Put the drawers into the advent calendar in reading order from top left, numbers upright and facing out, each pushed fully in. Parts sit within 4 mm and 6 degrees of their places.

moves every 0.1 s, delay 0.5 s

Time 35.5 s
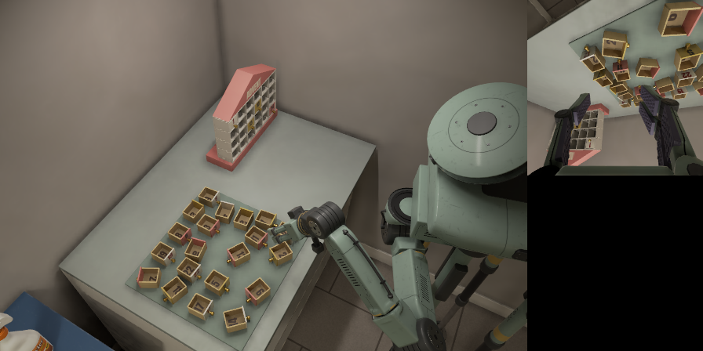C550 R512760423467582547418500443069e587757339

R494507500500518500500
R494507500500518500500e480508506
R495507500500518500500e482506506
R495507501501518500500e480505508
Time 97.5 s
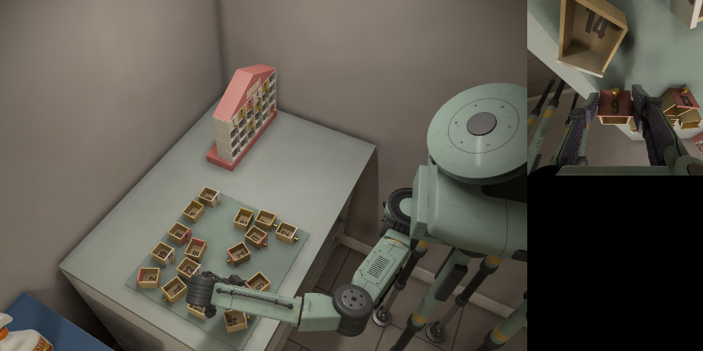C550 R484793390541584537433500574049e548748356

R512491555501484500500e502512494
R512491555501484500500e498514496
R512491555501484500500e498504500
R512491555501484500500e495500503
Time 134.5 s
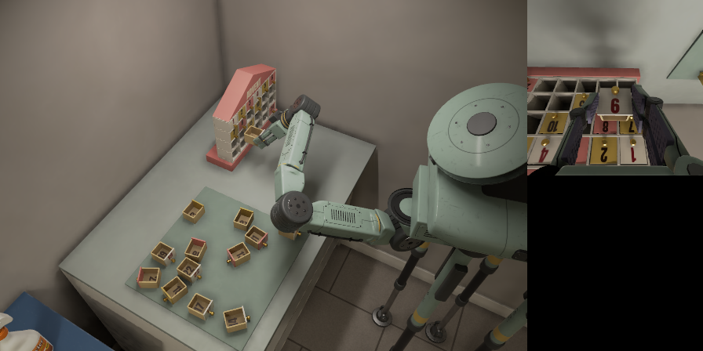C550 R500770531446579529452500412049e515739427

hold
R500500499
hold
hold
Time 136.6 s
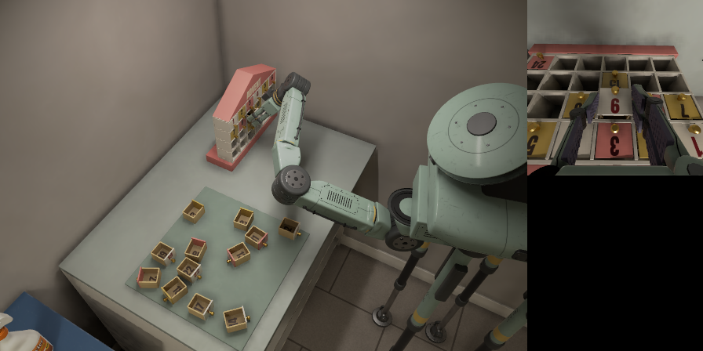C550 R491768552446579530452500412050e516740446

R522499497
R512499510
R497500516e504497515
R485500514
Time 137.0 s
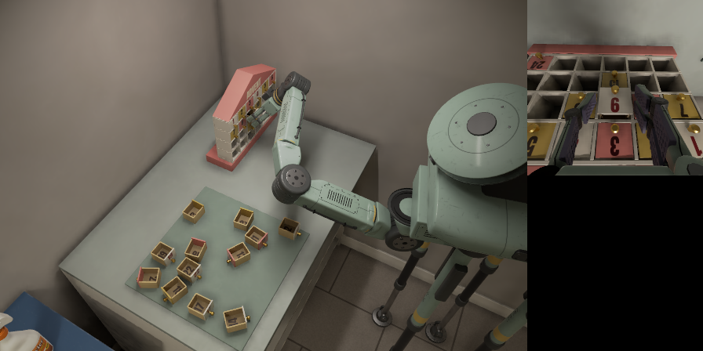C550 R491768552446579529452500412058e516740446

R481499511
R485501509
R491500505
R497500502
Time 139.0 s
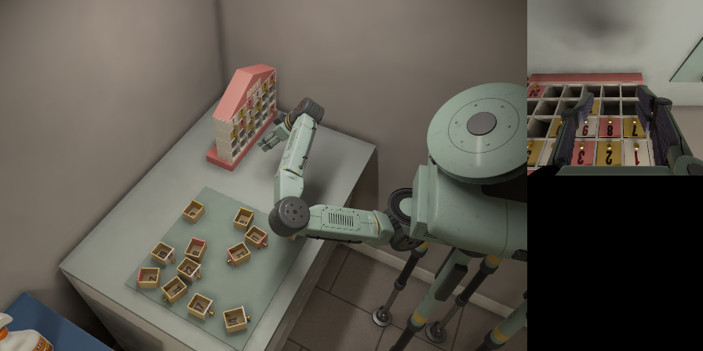C550 R501774520448580532448500414064e514745411

R499511447499502499500e527523449
R499510448499501498500e531521451
R499510446499501498500
R499510446498502499500
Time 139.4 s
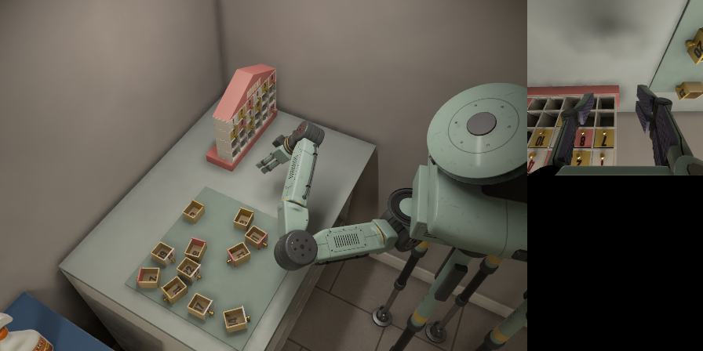C550 R500777500450581532447500416064e518750394

R499510446
R499510448499501499500e543527465
R499510448499501498500e544525470
R499510449499502498500e544524475
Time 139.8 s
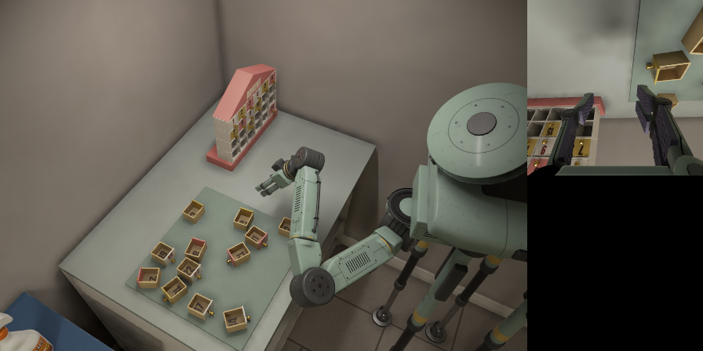C550 R500781478452581533444501417064e529760372

R499508457
R500506467499501499500
R500504481
R499502493499500500500
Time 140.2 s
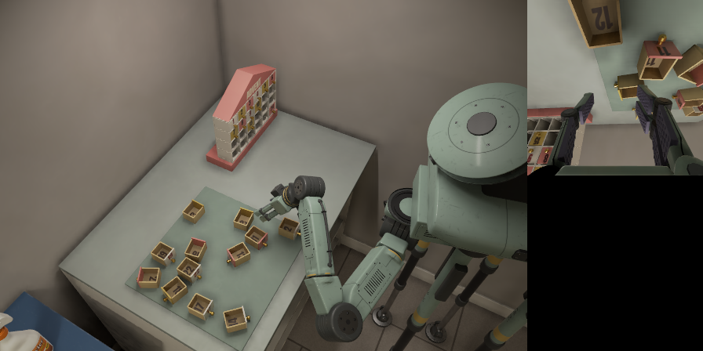C550 R499786456454582533442500418064e546772355

hold
R500500501
R500502501
R498514502
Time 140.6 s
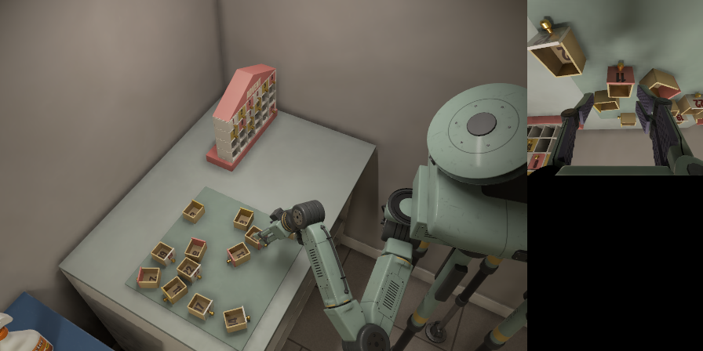C550 R499789437456583533440501420064e562782347

R497527503
R496533503e507519501
R497530503
R498517501
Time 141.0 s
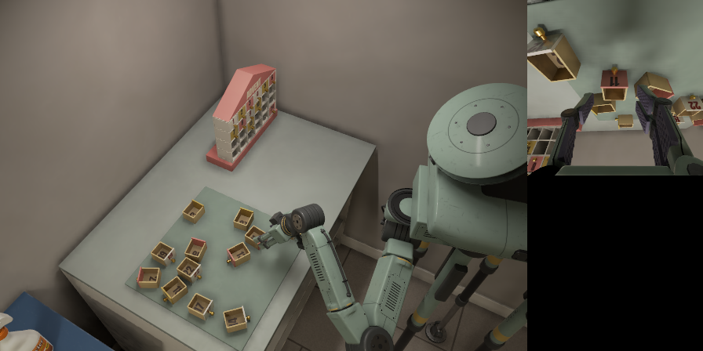C550 R499790436456583533440500420064e564782346

hold
R500500500
hold
R500500500500500500476
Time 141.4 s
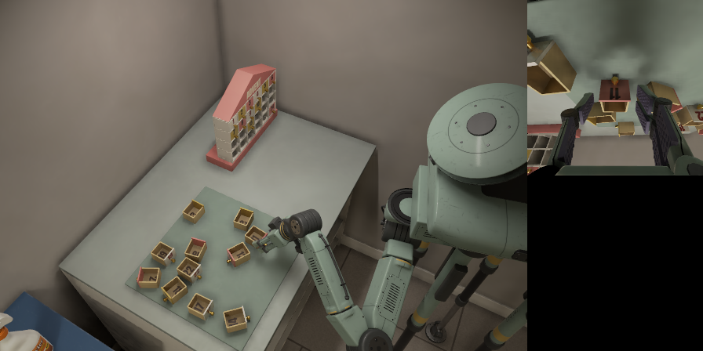C550 R498799437456584533440500420064e565788347

hold
hold
hold
hold
hold
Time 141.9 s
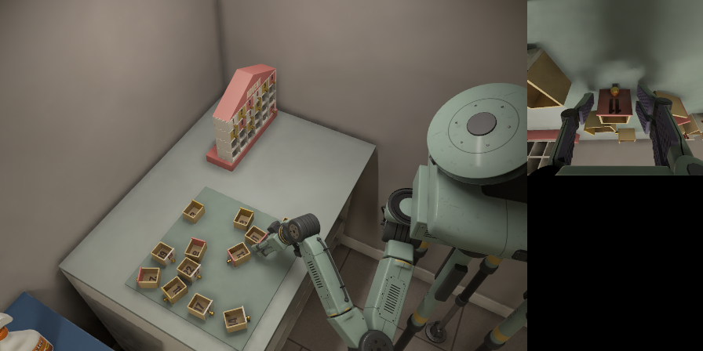C550 R497803437456583533440500420064e566791347

hold
hold
R500498500
R500487500
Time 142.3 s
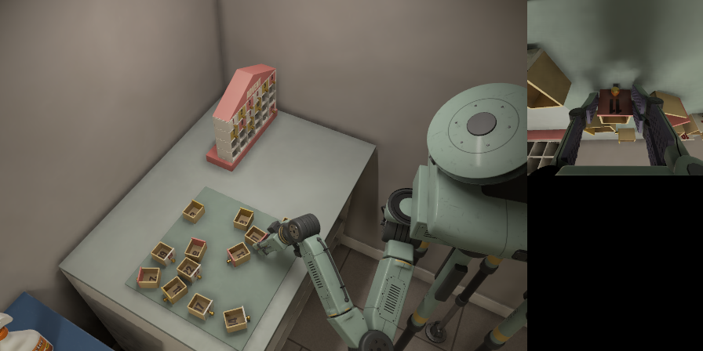C550 R497803437456583533440500420049e566791347

R500473502
R500461508
R501458518500499500500e473462507
R502469533e465461515
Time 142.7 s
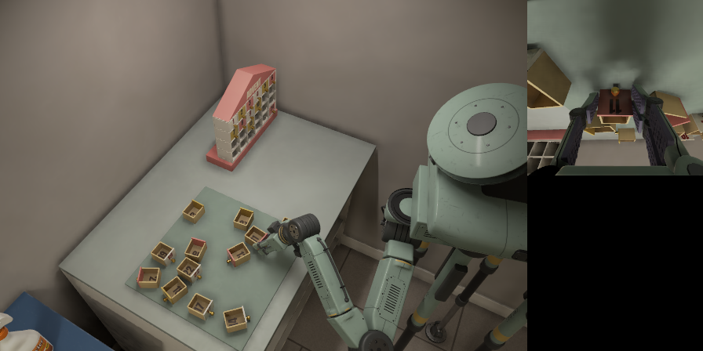C550 R497803437456583533440500420049e566791347

R503482547500499500500e458465523
R504491553500499500500e456471529
R505493553501498500500e458473533
R507492554e460474536
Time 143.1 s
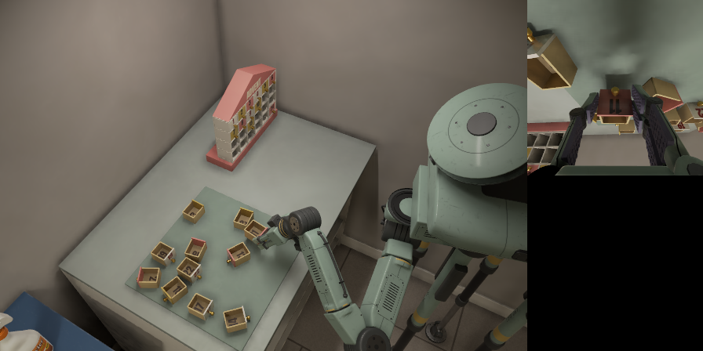C550 R497793438456583533440500420049e561784347

R508492554501499501500e462474541
R508492553500499501500e465473544
R509492553500499500500e468474549
R509492552501499500500e473477550
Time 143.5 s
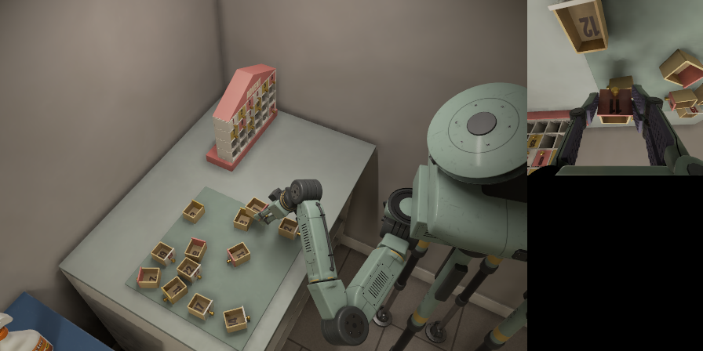C550 R499784456456584531442499418049e545769356

R509492552501498500500e477477551
R510492553e481477554
R511492553500499501500e484481554
R511493552501499501500e489483554
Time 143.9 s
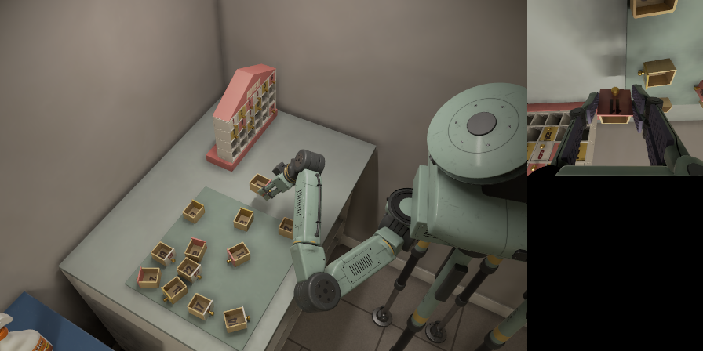C550 R502780481455584530444499417049e525754379

R511492552501499500500e493483555
R511492552501499500500e497485555
R511492552500499500500e500487554
R511492553500498500500e503489555
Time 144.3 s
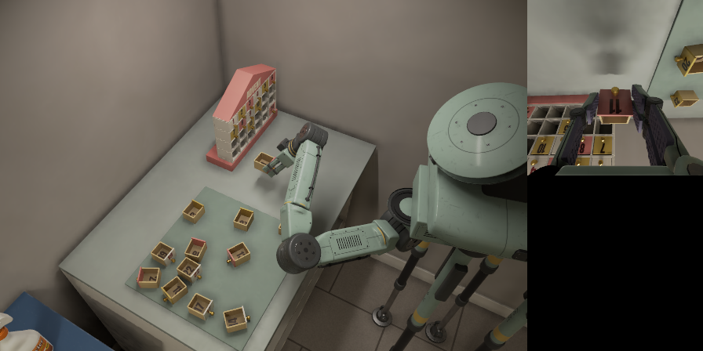C550 R506777501454584529446500416049e518746397

R511492552e507490555
R511493552501499501500e510493552
R510493551501499501500e513494551
R507493551
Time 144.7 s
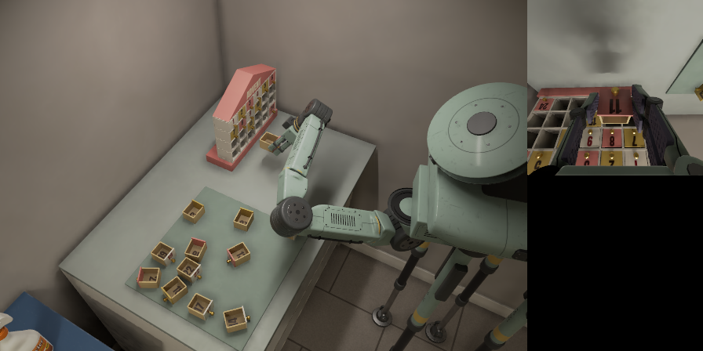C550 R511774523454584528448500415049e515739420

R503493549501499500500
R496496543
R491498531
R492499517
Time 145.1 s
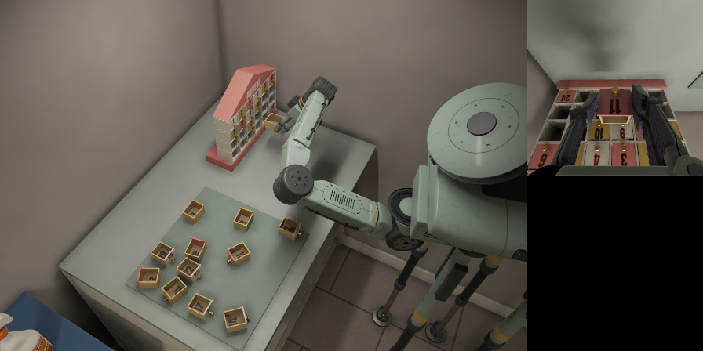C550 R517770548453584527450500413049e520734450

hold
hold
hold
hold
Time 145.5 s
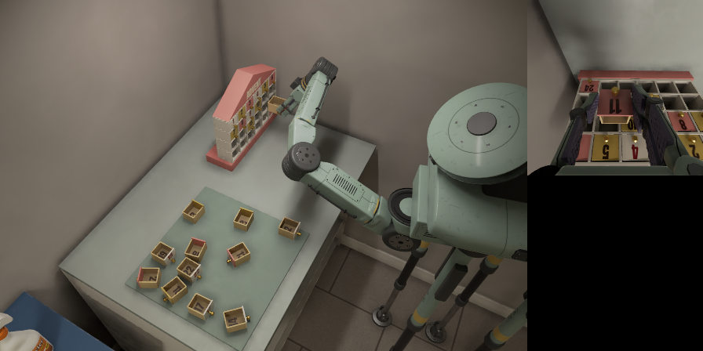C550 R518768566453584526452500412049e525735464

hold
R493501503e502497502
R487501506
R484500509
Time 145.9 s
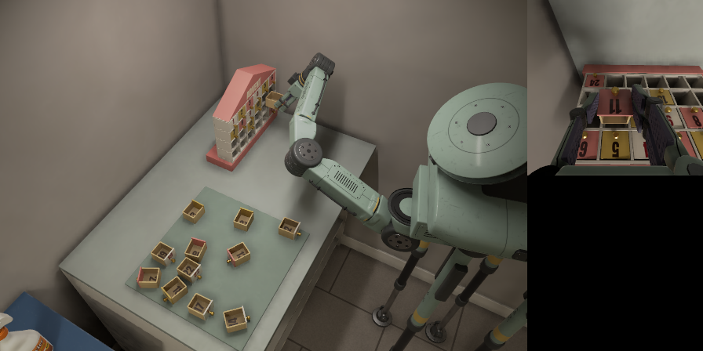C550 R516768570452584527451500413049e526735468

R482501510
R481501511
R482501510
R489500506
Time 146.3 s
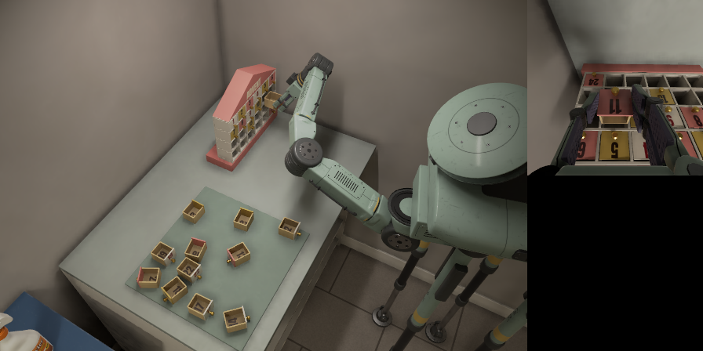C550 R514768571452584526452500412049e526735468

R496500502
hold
hold
R500500500500500500510
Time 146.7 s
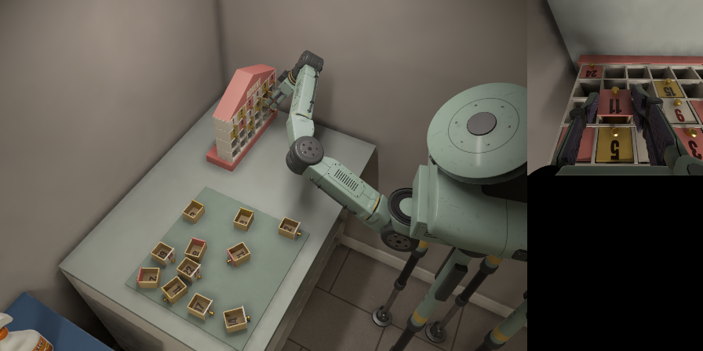C550 R507768575453584526451500413049e527737471

R500500500500500500509
hold
hold
hold
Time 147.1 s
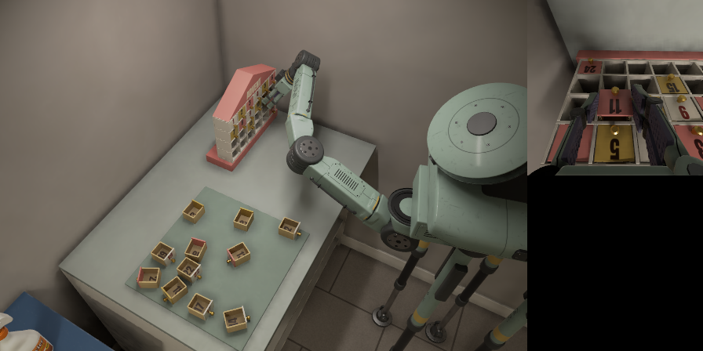C550 R505768576452584527451500413049e528738472

hold
R508500496
R520500489e497494490
R524499491e499493493
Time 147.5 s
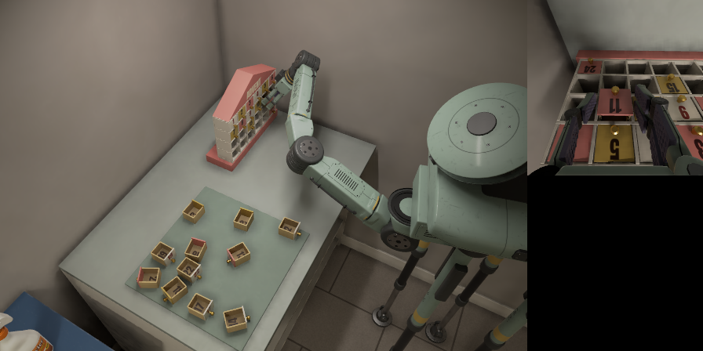C550 R505768577452584527451500413058e528738472

R518499503e505496505
R505500514
R490500516
R482500513
R481500510
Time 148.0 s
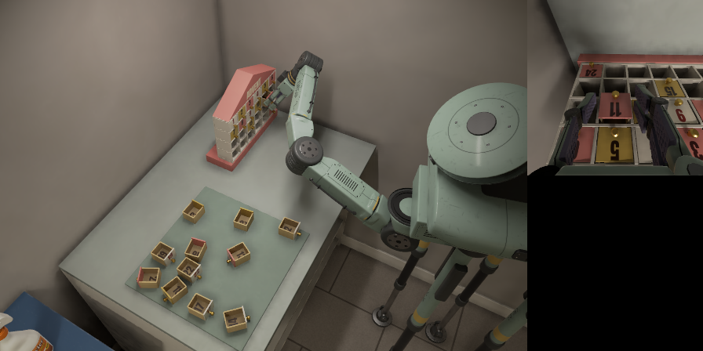C550 R509769574452584527451500413058e527737470

R487500507
R494500503
hold
hold
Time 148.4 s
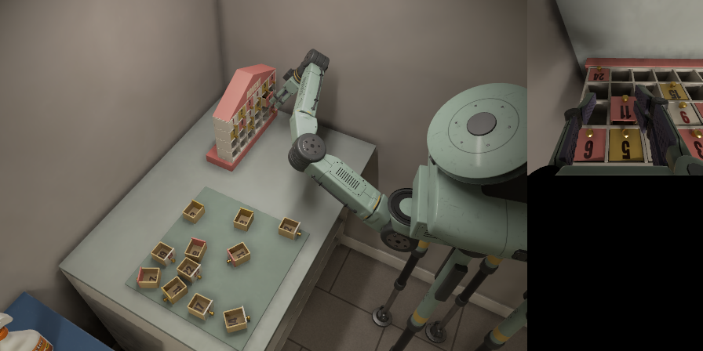C550 R510768579452584526451500413058e530737475

R510500491500500501506
R521501480e490493481
R523503464500500500500e484491467
R515505452500499498500e480493457
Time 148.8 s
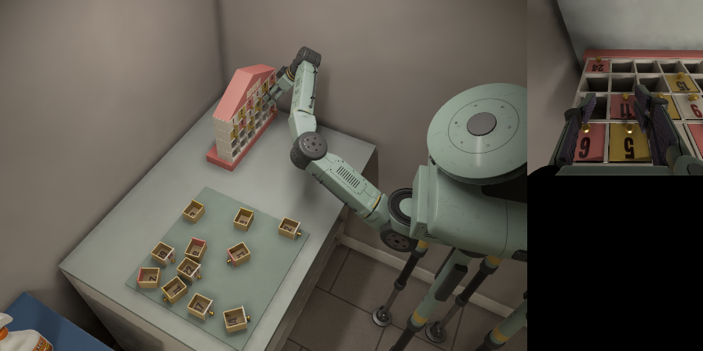C550 R506768581453584527451500413058e531738477

R504508445499499498500e479498451
R497508443498499498500e481501450
R494509442498499497500e483503447
R494509442498499497500e487502447
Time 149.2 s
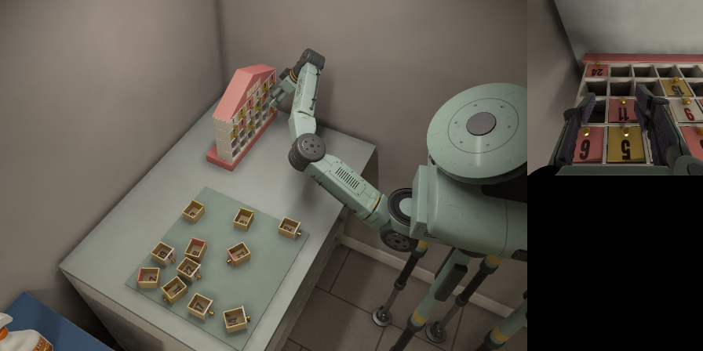C550 R510768577452583527451500413062e529737473

R494509443498499497500
R494508442
R494508442498499498500e496508445
R494509443498499497500e500509446
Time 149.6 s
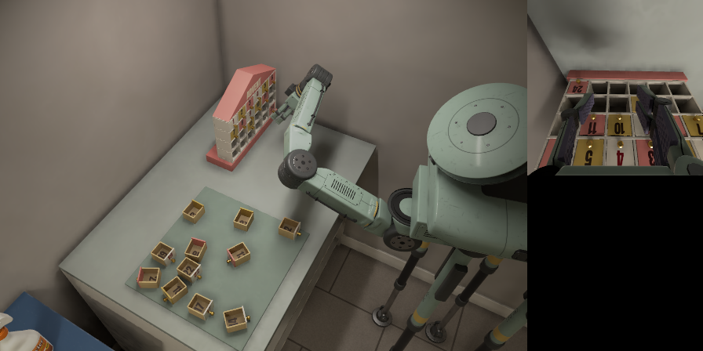C550 R513771552453584526452500412064e518736448

R494509443498499497500e504510445
R493509443498499498500e507512445
R494508442498499498500e510515445
R494508442498499498500e514516445
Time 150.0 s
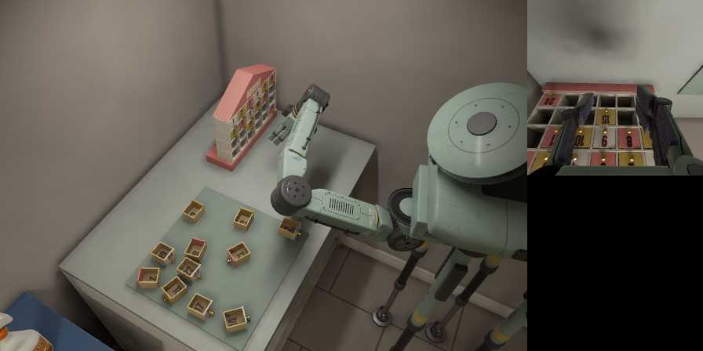C550 R510774531455586525453500412064e515738430

R494509442498498498500e518518444
R494509442499498497500e523519446
R494509442499499497500e527521448
R493508443498499498500
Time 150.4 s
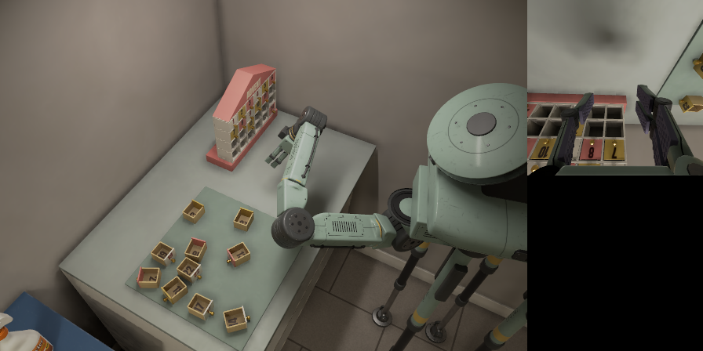C550 R507778507457587523454500411064e516742407

R494507450498499498500
R496506462
R498504478
hold
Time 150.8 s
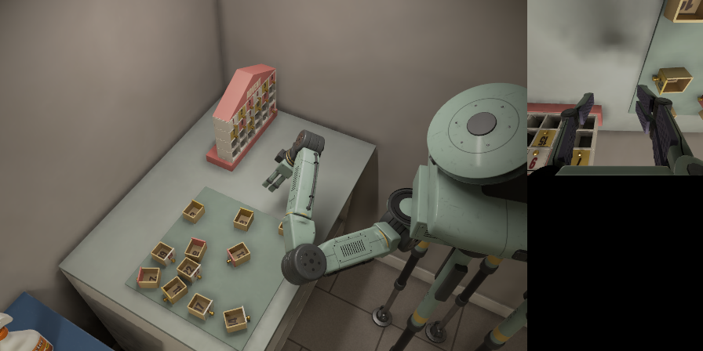C550 R505782484459589521455500411064e523750384

R500500499
hold
hold
hold
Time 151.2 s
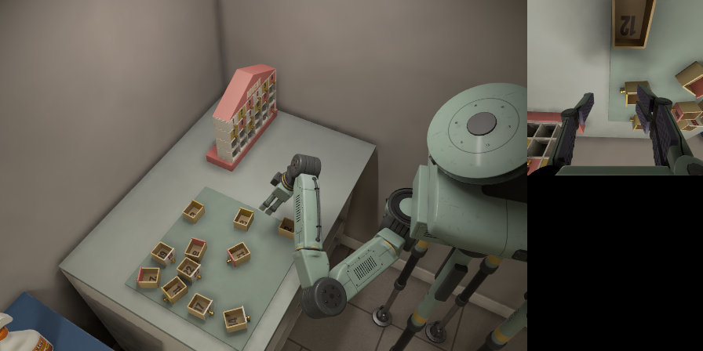C550 R502785462461590519456500410064e536760365

B496501500
B484504500
B469508500
B455512500
B449514499
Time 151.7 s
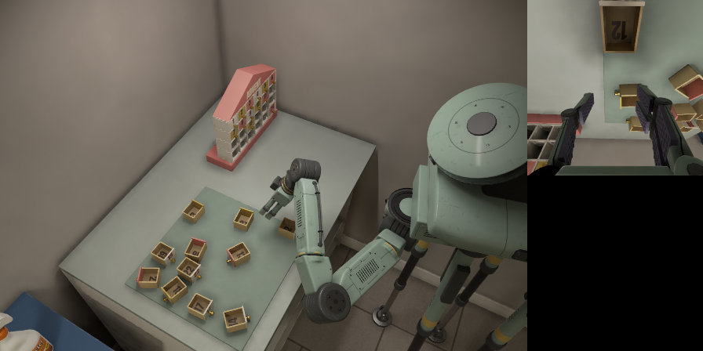C550 R502785461461590519456500410064e536760365

B450513499
B458511500
B472507500
hold
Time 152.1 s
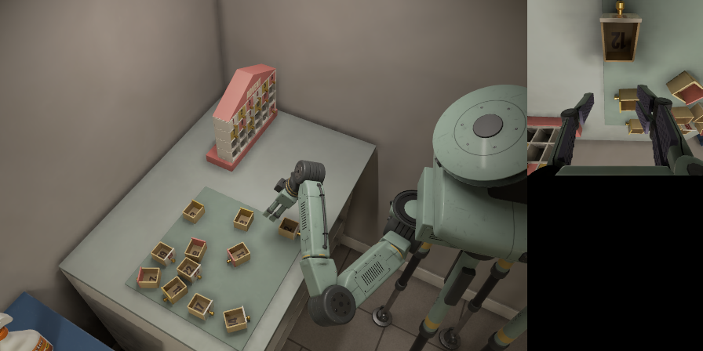C550 R507785458462590519456500410064e541760362

hold
hold
hold
hold
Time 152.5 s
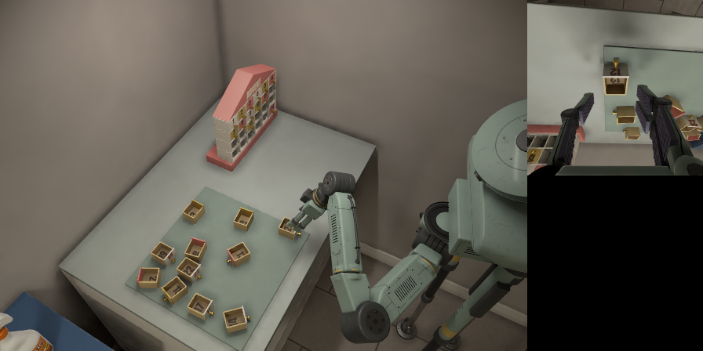C550 R528784447461590519456500410064e562760350

hold
R500502500
R499511500
R497523501
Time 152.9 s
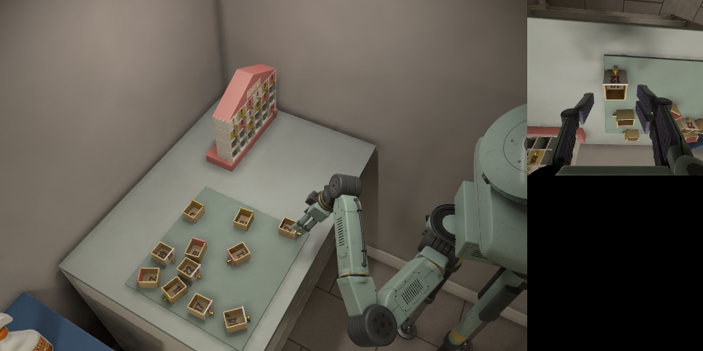C550 R528785447461590519456500410064e561760350

R496531502
R496534502
R497532501e502515498
R497526501
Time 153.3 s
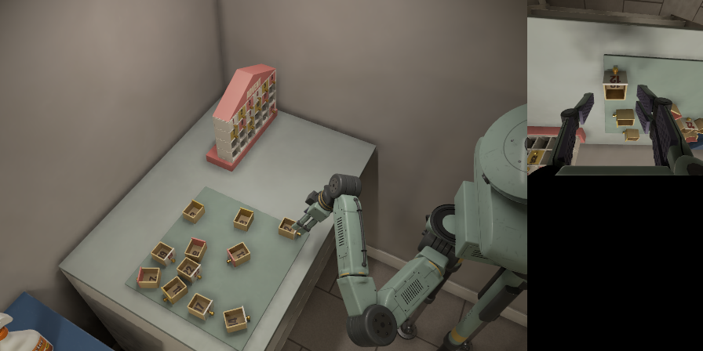C550 R528785446461590519456500410064e562760350

R499514501
hold
R500500500
hold
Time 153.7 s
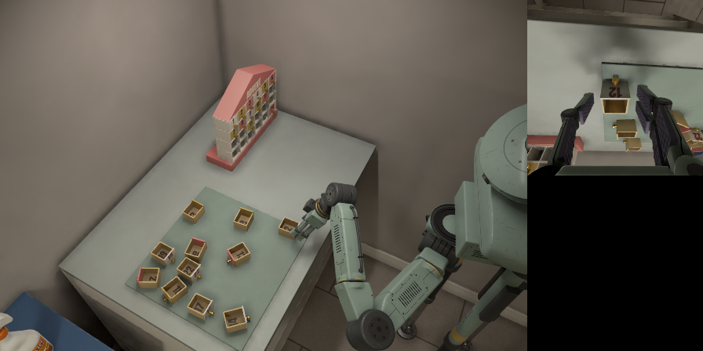C550 R527797447461590519456500410064e562767350

hold
hold
hold
R499499500
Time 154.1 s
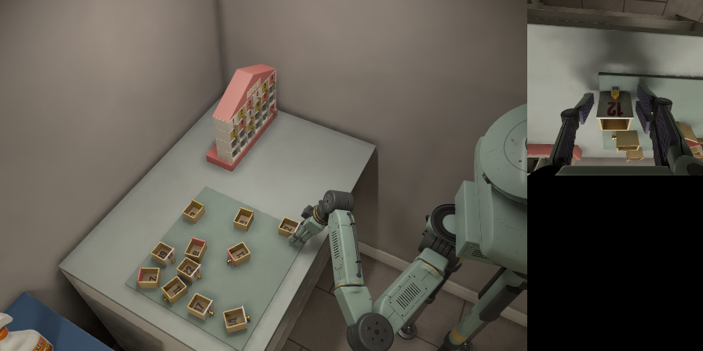C550 R526804447461590519456500410064e562770349

hold
hold
hold
R500500500500499500476
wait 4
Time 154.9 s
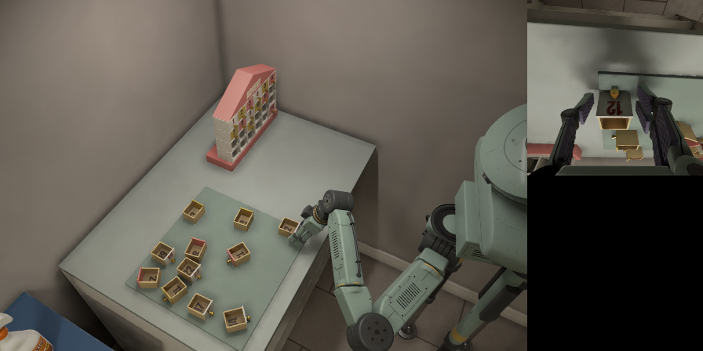C550 R526804447461590519456500410064e562770349

hold
hold
hold
R500495500
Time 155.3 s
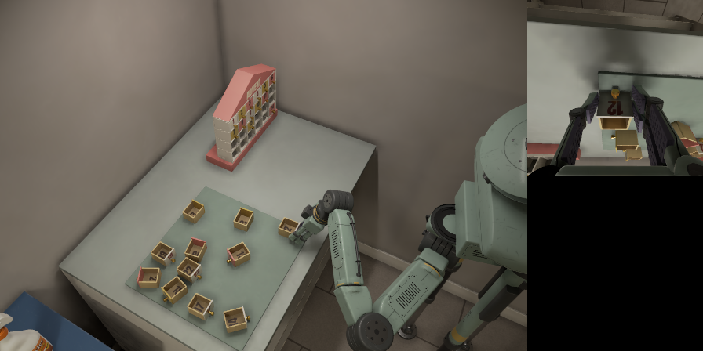C550 R526804447461590519457500410049e562770349

R500486500
R500475500
R500465500e497480504
R500463500e497477506
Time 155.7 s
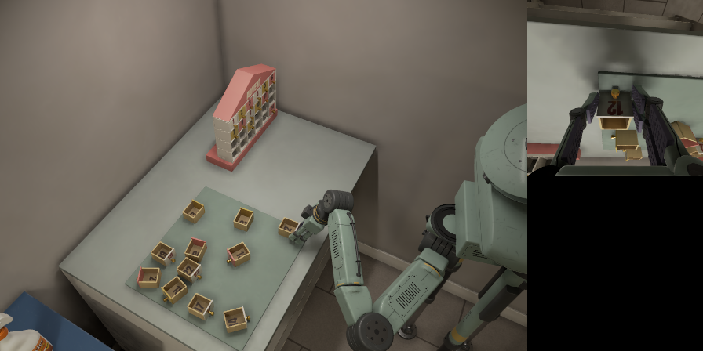C550 R526804447461590519457500410049e562770349

R500469500e498482504
R500480500e499488503
R500492500
hold
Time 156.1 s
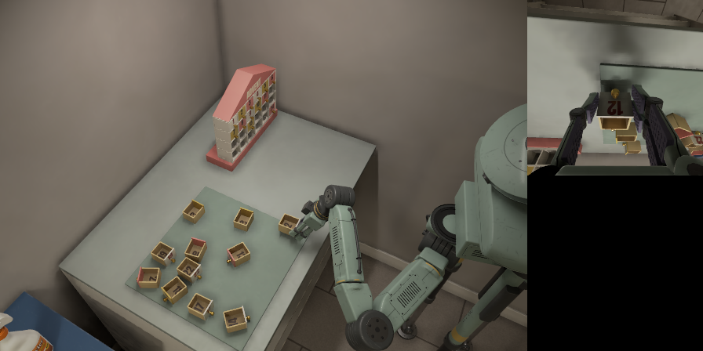C550 R526796447461590519457500410049e561767350

R499500500
hold
B505499500
B516498500
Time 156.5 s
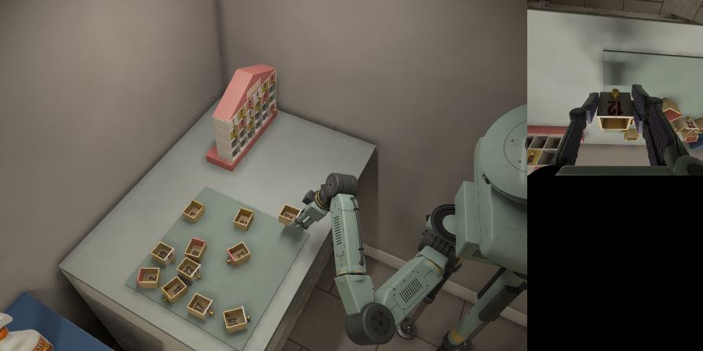C550 R526785447461590519457500410049e561759351

B531497500
B545495500
B553494500
B557494500
B551495500
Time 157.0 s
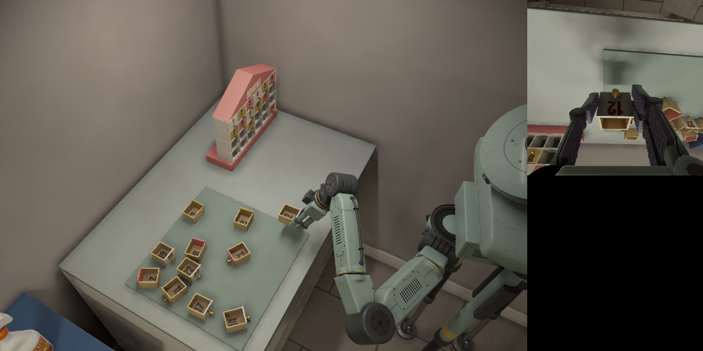C550 R526784448461590519457500410049e560759352

B540496500
R502499500500501500500 B524497500
B509498500
hold
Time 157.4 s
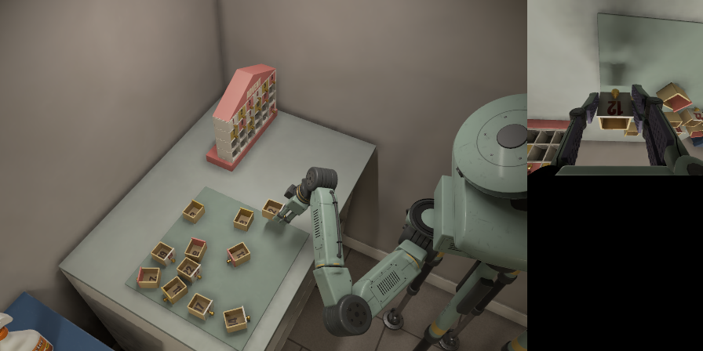C550 R510784454461590519457500410049e544759358

hold
hold
hold
hold
